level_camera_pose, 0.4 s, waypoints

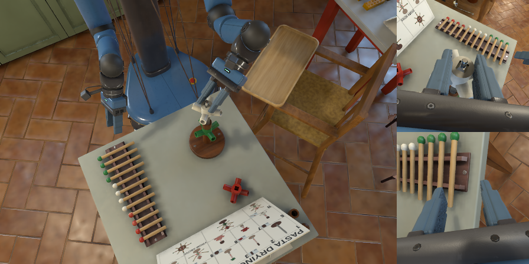R -324 980 423, -12 79 -60, -63 41 66, 48. L 3 757 390, -58 50 -64, -75 -1 66, 31. Base. Camera 1859, -3 93 38, 100 3 0
R419745356488579440437541566048 L501689348442550436425499566031 B500500500

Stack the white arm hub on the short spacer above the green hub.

R419745356487579439437541566048 L501704348442550435425499566027
